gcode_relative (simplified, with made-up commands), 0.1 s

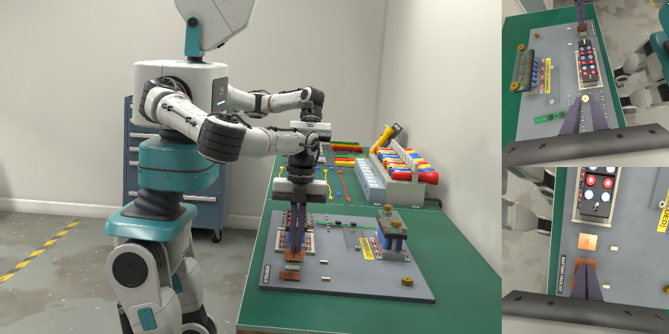R 396 -213 71, 0 0 -100, 100 8 0, 2. L 390 180 173, 4 -50 -87, -100 -8 0, 21. Base. Camera 495 -1704 554, -14 97 -19, 99 16 5

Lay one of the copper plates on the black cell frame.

T1 G91 G1 X-0.6 Y10.8 Z18.6 A0.0 B0.0 C0.0 S0.0
T2 G91 G1 X0.0 Y-0.1 Z-0.4
